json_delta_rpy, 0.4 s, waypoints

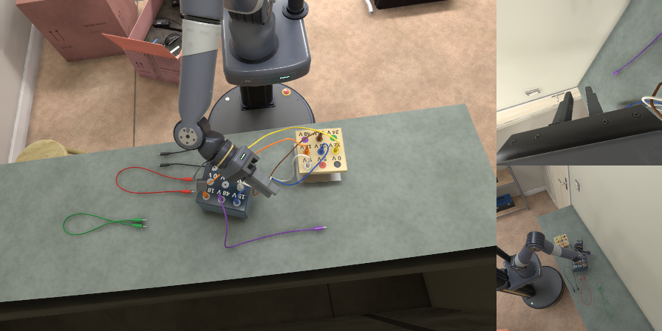R 597 -6 246, 57 71 -43, -14 -43 -89, 26. Base. Camera 811 -22 968, -36 -4 -93, 9 99 -8

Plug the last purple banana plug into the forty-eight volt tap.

{"arm": {"position": {"x": 28.8, "y": 48.3, "z": -34.9}, "rotation": {"roll": 8.2, "pitch": 23.2, "yaw": 1.1}}, "base": {"forward": 0.1, "left": 0.0, "turn_left": 0.0}}
